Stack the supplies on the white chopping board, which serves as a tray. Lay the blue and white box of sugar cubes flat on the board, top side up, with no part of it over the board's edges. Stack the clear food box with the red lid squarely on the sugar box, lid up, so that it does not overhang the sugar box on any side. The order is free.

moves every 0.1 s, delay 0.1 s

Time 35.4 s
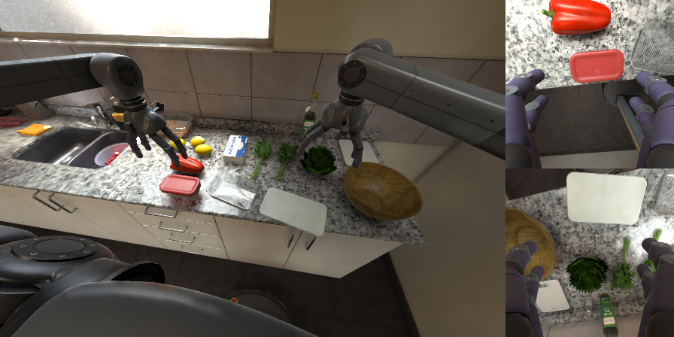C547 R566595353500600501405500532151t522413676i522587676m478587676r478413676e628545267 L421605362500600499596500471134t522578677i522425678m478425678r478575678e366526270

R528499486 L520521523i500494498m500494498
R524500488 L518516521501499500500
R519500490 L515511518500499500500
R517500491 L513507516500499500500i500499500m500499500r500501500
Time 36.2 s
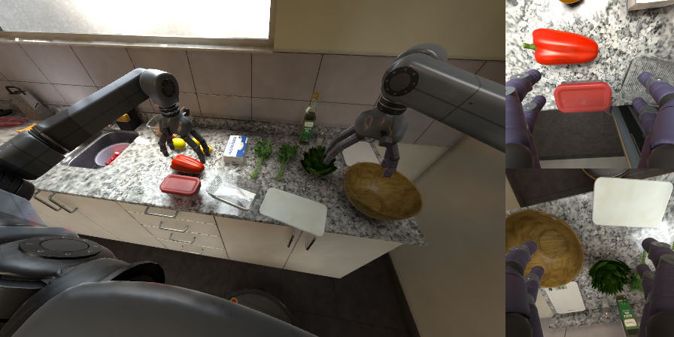C547 R585595343500600500405500532151t522413676i522587676m478587676r478413676e638548251 L435617379500600500597500475144t522582676i522418676m478418676r478582676e371567294

R529500486 L529506532500498500500
R528500486 L532505536
R524500488 L534504539501498501500
R519500490 L535504539501498501500e539504535
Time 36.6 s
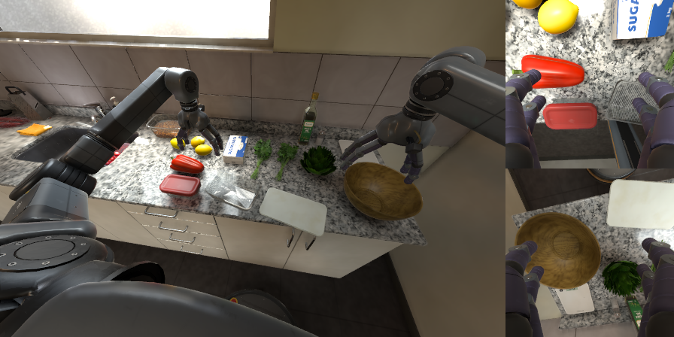C547 R597595337500600500405500532151t522413676i522587676m478587676r478413676e642549241 L448620393501600499597499478144t522582676i522418676m478418676r478582676e386582309

R512500493e503497490 L534505539501498500500e538498532
R505499497 L533505540502497500500
R501499500 L533507540
L533509540501498500500
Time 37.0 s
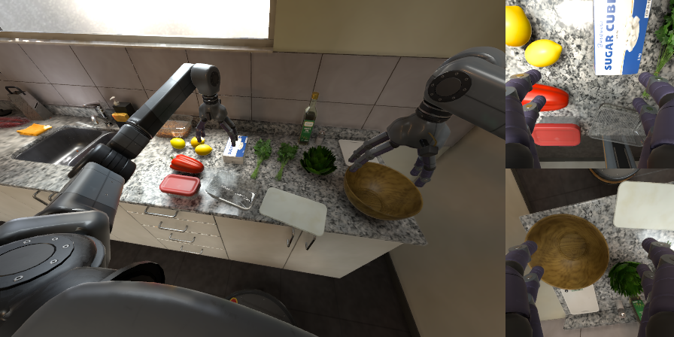C547 R601595334500600500405500532151t522413676i522587676m478587676r478413676e643548236 L463621411500600499598500482144t522582676i522418676m478418676r478582676e405583324

L532512538501498500500
L529516534502498500500
L521519526502498499500
L511522515502498499500
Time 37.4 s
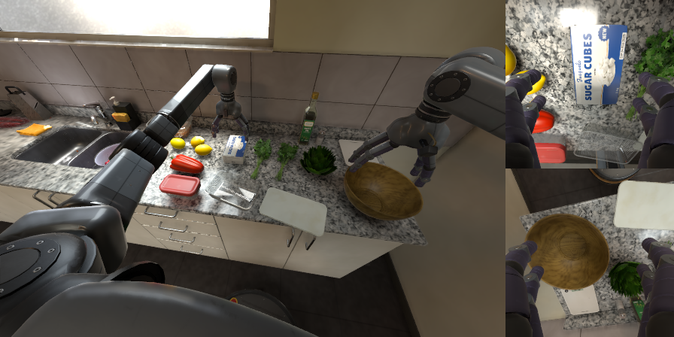C547 R601595334500600500405500532151t522413676i522587676m478587676r478413676e643548236 L476627426499600498599500484144t522582676i522418676m478418676r478582676e425579333

L503520507
L499511502
hold
hold
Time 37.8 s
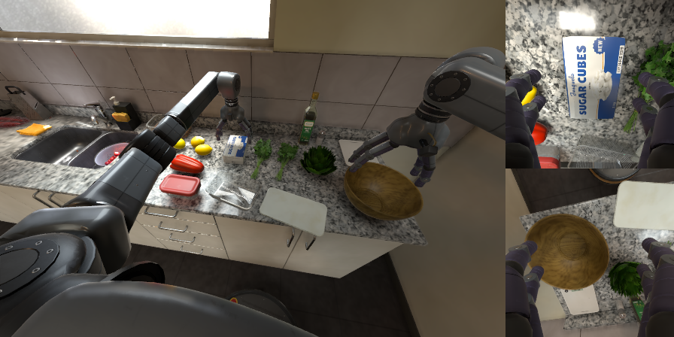C547 R601595334500600500405500532151t522413676i522587676m478587676r478413676e643548236 L478634429500600500599500486144t522582676i522418676m478418676r478582676e431579335

L500500500
L501504499t500495500i500505500m500505500r500494500
L502511498500499500500
L503518497t500496500i500505500m500505500r500495500
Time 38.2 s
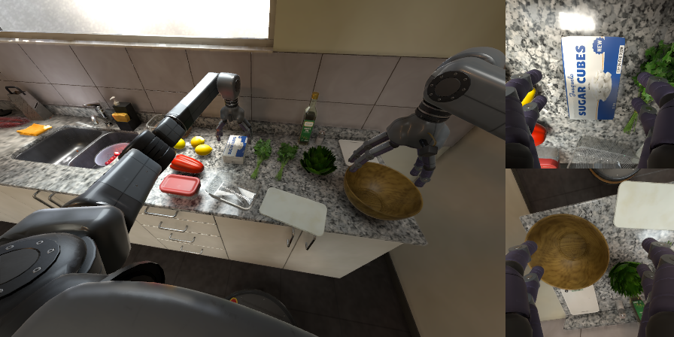C547 R601595334500600500405500532151t522413676i522587676m478587676r478413676e643548236 L478635429500600500599500486138t522579676i522421676m478421676r478578676e430580335

L503523497t500498500i500505500m500505500r500495500
L502524498t500498500
L501522499t500498500i500503500m500503500
L501518500t500497500
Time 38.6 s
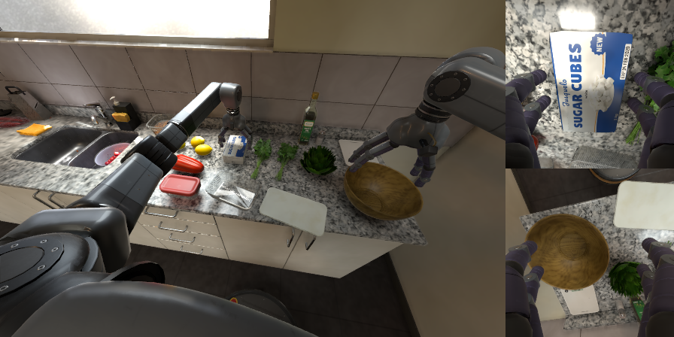C547 R601595334500600500405500532151t522413676i522587676m478587676r478413676e643548236 L480644428500600500599500486129t522575676i522427676m478427676r478573676e430583333

L500514499t500499500i500504501m500504501r500495501
L500508500t500493501i500513502m500513502r500487502
Lt500499500i500503500m500503500r500498500
Li500496499m500496499r500505499
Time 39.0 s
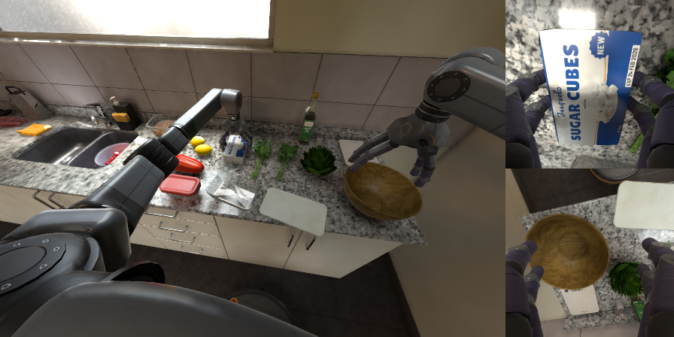C547 R601595334500600500405500532151t522413676i522587676m478587676r478413676e643548236 L480650427500600500599500486120t522572677i522432677m478432677r478567677e431585333

hold
hold
Lt500494500i500504500m500504500r500495500
Lt500493500r500495500
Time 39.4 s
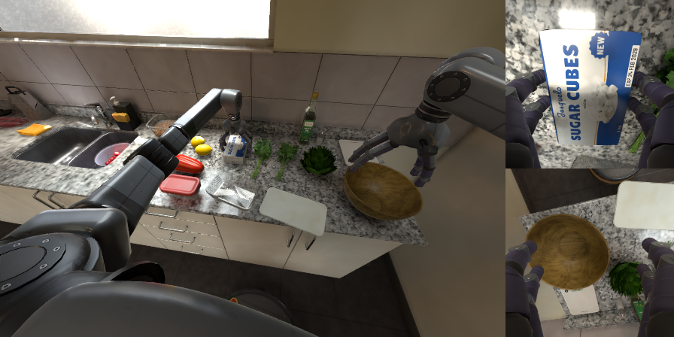C547 R601595334500600500405500532151t522413676i522587676m478587676r478413676e643548236 L480650428500600500599500486123t522572676i522429676m478429676r478571676e431585333

Lr500495500
Li500504500m500504500r500495500
Li500504500m500504500r500495500
Lt500499500i500504500m500504500r500495500
Lt500498500i500504500m500504500r500495500
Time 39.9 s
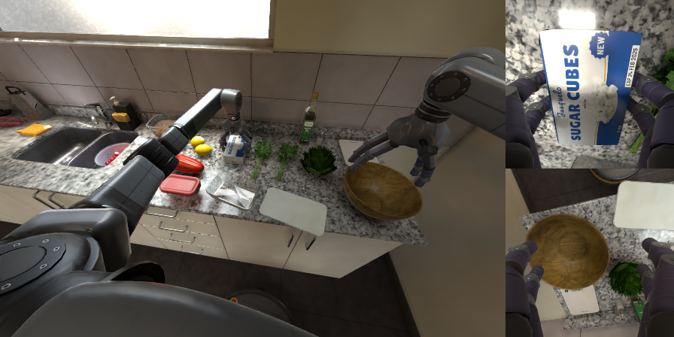C547 R601595334500600500405500532151t522413676i522587676m478587676r478413676e643548236 L480650428500600500599500486110t522565676i522435676m478435676r478564676e431585333

Lt500497500i500504500m500504500r500495500
Lt500497500i500499500m500499500r500499500
Lt500496500i500499500m500499500
hold
Lt500499500i500503500m500503500r500496501
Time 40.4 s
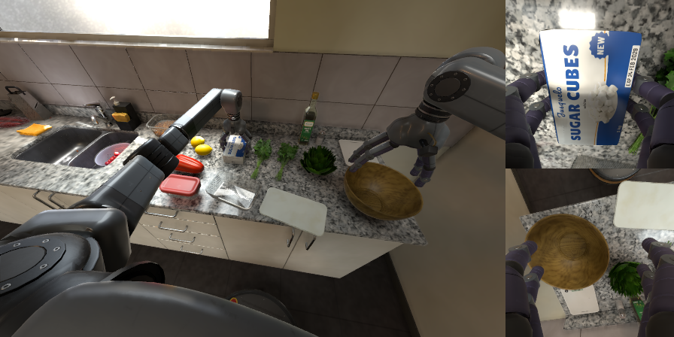C547 R601595334500600500405500532151t522413676i522587676m478587676r478413676e643548236 L480650428500600500599500486105t522561676i522436676m478436676r478562676e431585333

Lt500494500i500513500m500513500r500486500
Lt500487500i500523500m500523500r500477500
L500496499t500483499i500526499m500526499r500473498
L500488499
L500476499m500524499e499496501
L501459500
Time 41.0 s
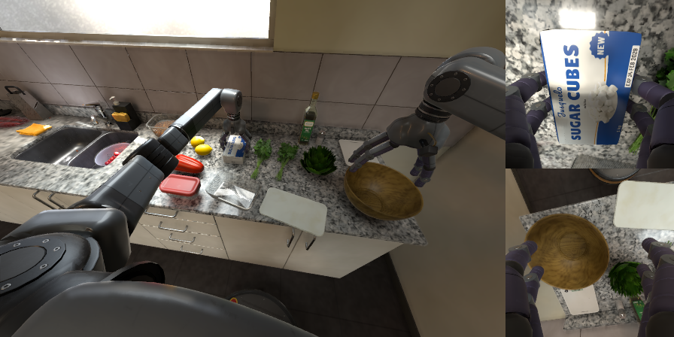C547 R601595334500600500405500532151t522413676i522587676m478587676r478413676e643548236 L479649427500600500599500487100t522559676i522439676m478439676r478559676e431585332

L504448495500497500500
L509445487500492500500
L516454476500487500500
L523468466500485500500
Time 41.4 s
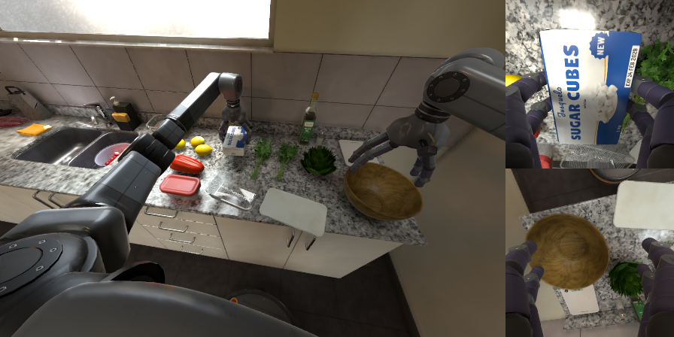C547 R601595334500600500405500532151t522413676i522587676m478587676r478413676e643548236 L481631425500600500600500492100t522559676i522439676m478439676r478559676e429581333

L529482459499485500500
L531490457499484500500e493509495
L531495455499484500500e491502497
L531498455499485500500e491497498
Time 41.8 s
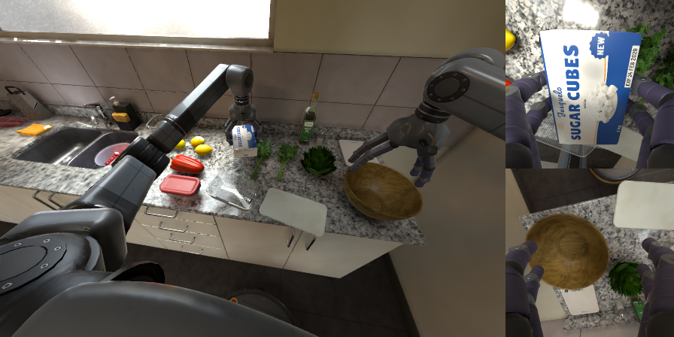C547 R601595334500600500405500532151t522413676i522587676m478587676r478413676e643548236 L493623409500600501599500516100t522559676i522439676m478439676r478559676e424584331

L531499455499485500500e494496499
L532498455499484500500e497495501
L531498455498484499500e501496502
L531497455498485499500e504495503
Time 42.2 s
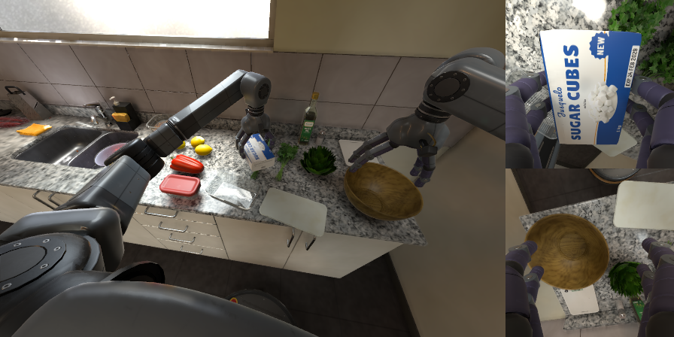C547 R601595334500600500405500532151t522413676i522587676m478587676r478413676e643548236 L506623390499600501592500538100t522559676i522439676m478439676r478559676e421583331

L532498455499485500500e506497503
L532498455499484500500e508495504
L531498455499484499500e511497504
L531497456499485499500e514497505
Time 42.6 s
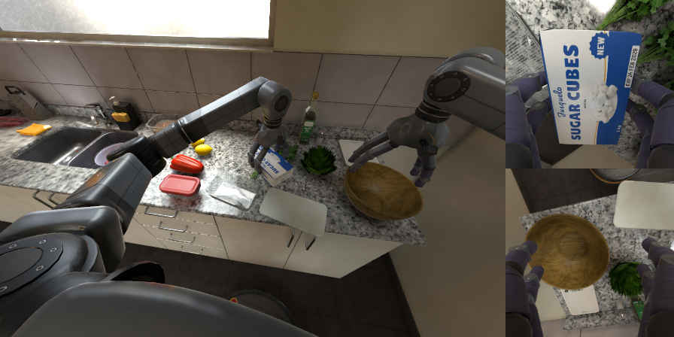C547 R601595334500600500405500532151t522413676i522587676m478587676r478413676e643548236 L519624371499600501581500559100t522559676i522439676m478439676r478559676e424581332

L531498455499485500500e517496506
L531499456500485500500e520499505
L530505458499485499500
L528514460499485499500
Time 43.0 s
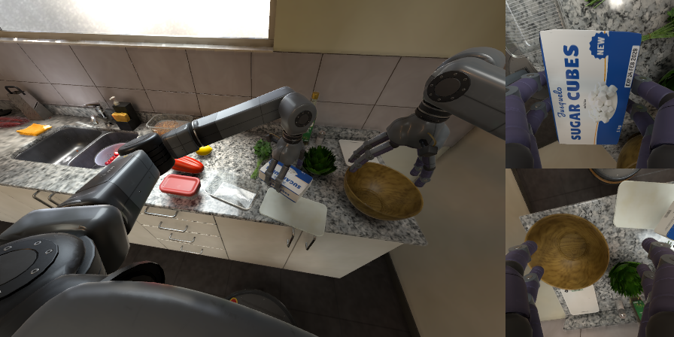C547 R601595334500600500405500532151t522413676i522587676m478587676r478413676e643548236 L531625354499600501567500575100t522559676i522439676m478439676r478559676e431581334

L522523468499485500500
L514530479500487500500
L507531489500489499500
L502525496500493499500
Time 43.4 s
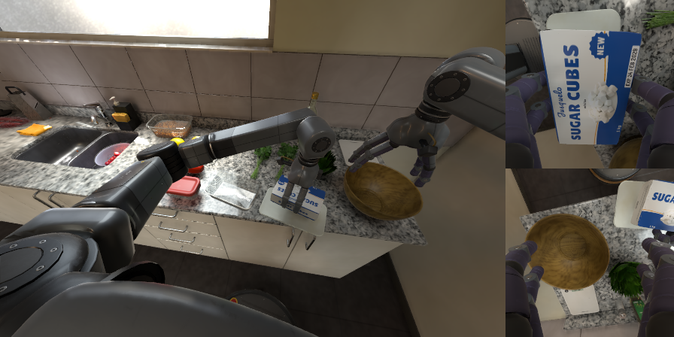C547 R601595334500600500405500532151t522413676i522587676m478587676r478413676e643548236 L542636338499600500546500589100t522559676i522439676m478439676r478559676e438587333

R499499499 L499516499499497499500
L499505500
hold
hold
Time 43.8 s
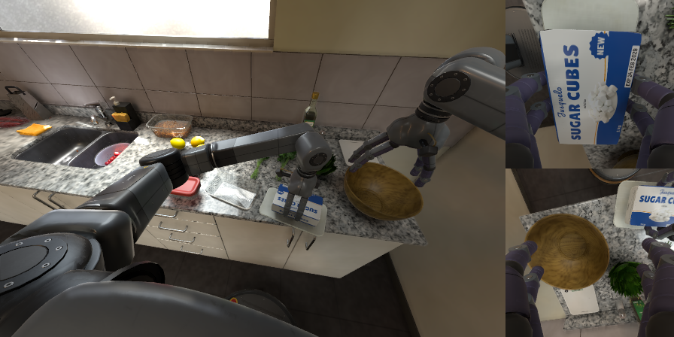C547 R601595334500600500405500532151t522413676i522587676m478587676r478413676e643548236 L543645337500600500540500592100t522559676i522439676m478439676r478559676e438591331

hold
hold
hold
L499495499
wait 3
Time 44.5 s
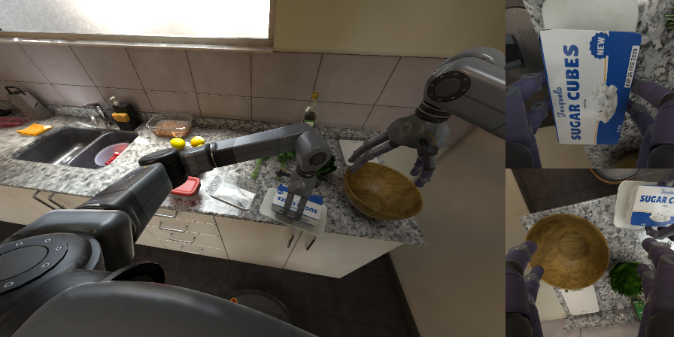C547 R601595334500600500405500532151t522413676i522587676m478587676r478413676e643548236 L543644337500600500540500592100t522559676i522439676m478439676r478559676e438591331

L500501500
L499505500
L499505499
L500502499
L500500499
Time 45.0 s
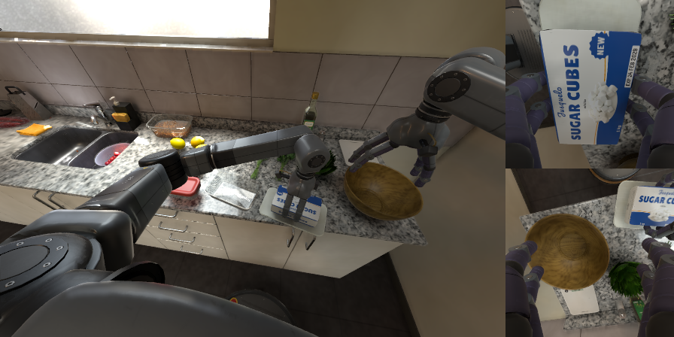C547 R601595334500600500405500532151t522413676i522587676m478587676r478413676e643548236 L543647337500600500540500592100t522559676i522439676m478439676r478559676e437592331

L500499499
hold
hold
hold
hold
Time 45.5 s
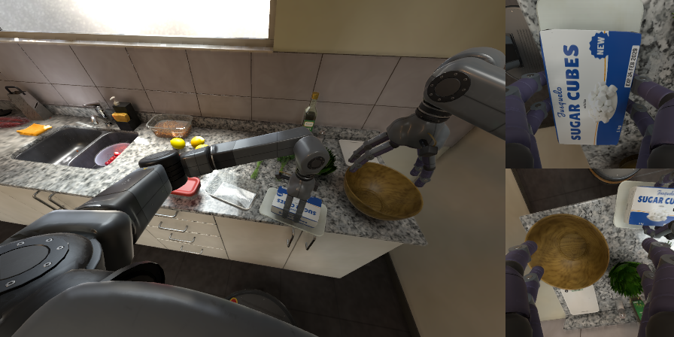C547 R601595334500600500405500532151t522413676i522587676m478587676r478413676e643548236 L543648337500600500540500592100t522559676i522439676m478439676r478559676e437592331

L499501499t500492500i500512500m500512500r500487500
Lt500501500i500500501m500500501r500500501
L499501500t500501500i500499500m500499500r500501500
Lt500502500i500498500m500498500r500502500
Lt500503500i500497500m500497500r500503500
